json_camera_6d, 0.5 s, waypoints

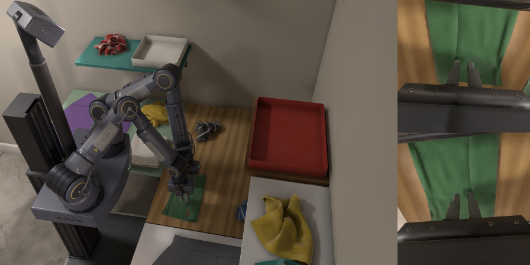R -64 299 1657, 11 73 68, 97 7 -24, 15. L -41 224 1733, 12 72 68, -97 -7 24, 14. Base. Camera 2154, -2 -71 -70
{"right": {"position": [-0.064, 0.299, 1.657], "rotation": [0.221, -0.682, 0.698, 0.969, 0.070, -0.238], "gripper": 0.015}, "left": {"position": [-0.041, 0.224, 1.733], "rotation": [-0.221, 0.687, -0.692, -0.968, -0.070, 0.240], "gripper": 0.014}, "base": [0.000, 0.000, 0.000]}

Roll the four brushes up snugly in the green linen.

{"right": {"position": [-0.070, 0.308, 1.668], "rotation": [0.221, -0.683, 0.697, 0.967, 0.059, -0.249], "gripper": 0.015}, "left": {"position": [-0.046, 0.234, 1.744], "rotation": [-0.221, 0.686, -0.694, -0.967, -0.059, 0.249], "gripper": 0.014}, "base": [0.000, 0.000, 0.000]}
